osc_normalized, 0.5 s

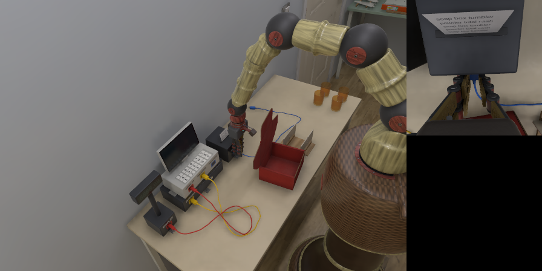R 571 -190 876, 1 1 -100, -34 -94 -1, 16. Base. Camera 304 758 1954, 31 -65 -69, -94 -30 -13

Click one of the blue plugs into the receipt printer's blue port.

[-0.050, 0.018, -0.016, 0.011, 0.031, -0.009, 0.99, 0.000, 0.000, 0.000]
